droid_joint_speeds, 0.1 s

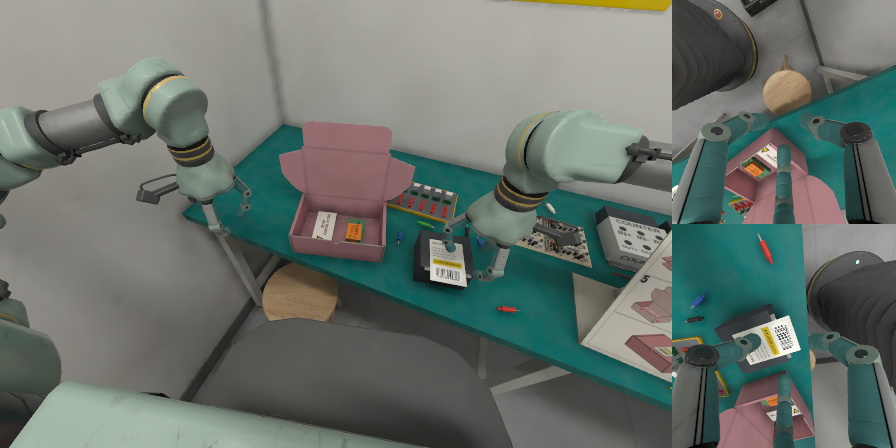R joints 98 48 -93 123 130 -108 -17, 409 -206 966, 0 0 -100, -59 81 0, 61, tips 0 -38 146, 33 19 147, -33 20 146. L joints 92 59 -81 122 -126 122 100, 408 283 989, 0 0 -100, 20 98 0, 41, tips 0 29 146, 25 -14 146, -24 -14 146. Torso joints 345. Base. Head 9 49. Camera 102 12 1376, 64 10 -76, 15 -99 0

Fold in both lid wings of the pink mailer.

[-0.18, 0.03, 0.33, -0.29, -0.08, 0.08, -0.72, 0.57, 0.000, 0.000, 0.000, -0.009, -0.008, -0.004, 0.009, -0.005, 0.000, -0.02, 0.04, 0.09, -0.28, 0.15, -0.38, -0.72, 0.71, 0.000, 0.000, 0.000, 0.000, 0.000, 0.000, 0.000, 0.000, 0.000, 0.000, 0.000, 0.000, 0.00, 0.00, 0.00]
